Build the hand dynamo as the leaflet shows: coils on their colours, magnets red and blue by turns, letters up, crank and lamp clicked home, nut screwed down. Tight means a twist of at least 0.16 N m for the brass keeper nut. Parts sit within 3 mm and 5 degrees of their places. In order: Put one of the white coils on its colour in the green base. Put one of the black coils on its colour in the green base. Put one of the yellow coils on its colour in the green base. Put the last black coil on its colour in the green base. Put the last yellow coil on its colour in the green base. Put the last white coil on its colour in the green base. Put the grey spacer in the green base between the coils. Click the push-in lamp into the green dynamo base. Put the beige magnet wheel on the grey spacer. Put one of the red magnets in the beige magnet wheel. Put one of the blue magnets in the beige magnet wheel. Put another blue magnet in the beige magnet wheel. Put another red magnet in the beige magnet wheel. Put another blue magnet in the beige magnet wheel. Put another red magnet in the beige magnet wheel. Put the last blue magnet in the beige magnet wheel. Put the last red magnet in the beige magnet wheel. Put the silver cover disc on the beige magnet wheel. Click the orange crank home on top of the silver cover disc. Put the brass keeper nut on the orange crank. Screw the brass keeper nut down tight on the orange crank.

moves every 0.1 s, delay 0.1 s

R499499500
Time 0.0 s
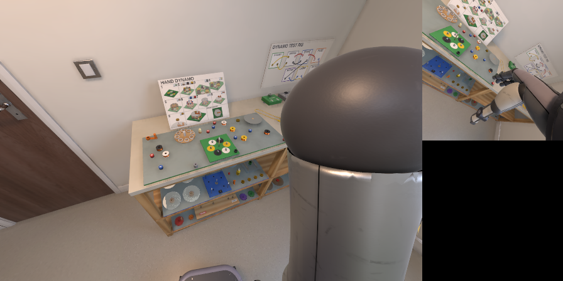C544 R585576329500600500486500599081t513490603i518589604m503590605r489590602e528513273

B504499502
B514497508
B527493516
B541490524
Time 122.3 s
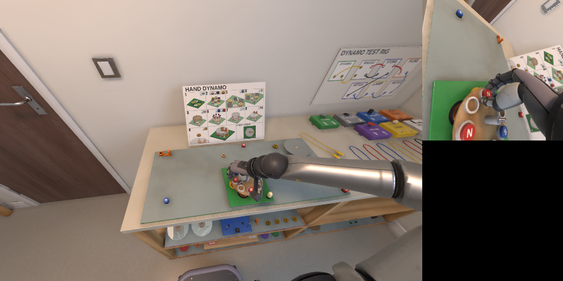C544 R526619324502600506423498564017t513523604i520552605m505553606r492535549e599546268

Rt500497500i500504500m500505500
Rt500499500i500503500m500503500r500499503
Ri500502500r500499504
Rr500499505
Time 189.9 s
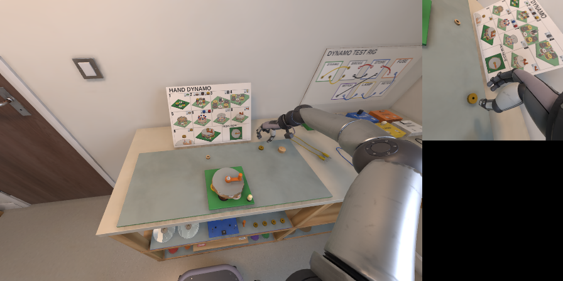C544 R566614376499600500424499565029t513518605i520560605m505560605r491534555e583550291

R499499499
hold
Rt500499499i500501500m500501500
R499502499t500498499i500502500m500503500
R499507499t500498500
R499515499
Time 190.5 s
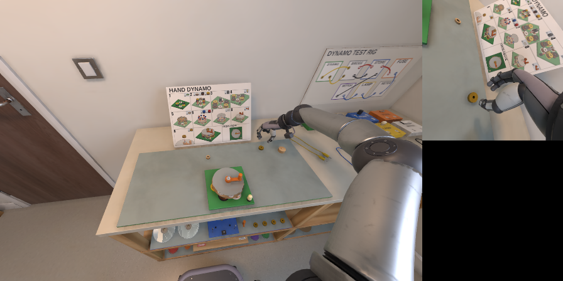C544 R566614376500600500424500565031t513518604i520561605m505561605r491534555e583550291

R499523499
R499525499
R499523498
R499515499
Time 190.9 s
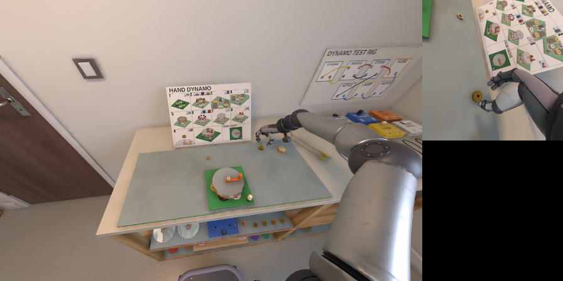C544 R566620376500600500424500565034t513516605i520562605m505563605r491534555e583553292

R499508499
hold
R499500499
hold
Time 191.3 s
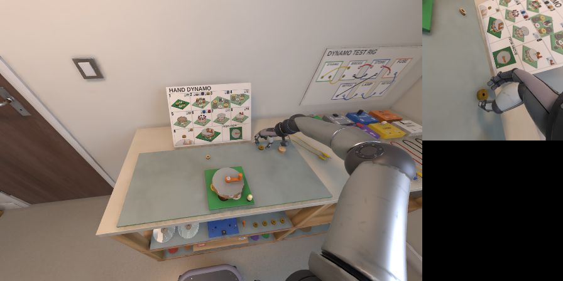C544 R566624375500600500424500565034t513516605i520562605m505563605r491534555e583555293

hold
R499504499501500500500
R499509499t500502500i500498500m500497500
R499512499t500506499i499499500m500498499
R499510499t500504500i500498500m500497500
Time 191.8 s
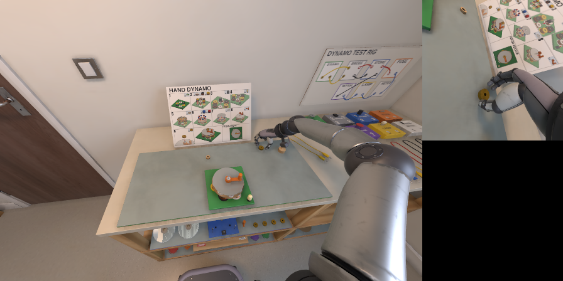C544 R566626375500600500424500565032t513517605i520561605m505561605r491534555e584555293

R499507499t500505500i500496500m500495500
Rt500504500
Rt500504500i500496500m500495500
Rt500499500i500496500m500500501
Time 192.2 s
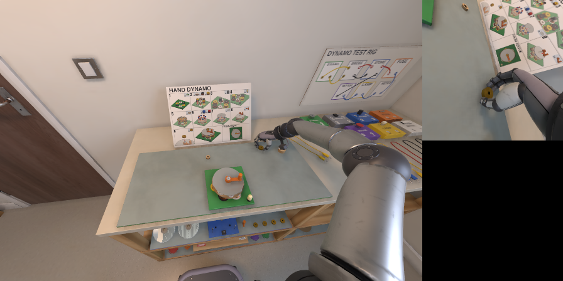C544 R566629375500600501424500565023t513522605i520557605m505557605r491534555e584557294

Ri500496500m500501500
Rt500501499i500501500m500499499
Rt500507499i499500500m500496499r500500499
R499497499t501509498i499499500m500496499r500500497
R499490499500499500500t500506499
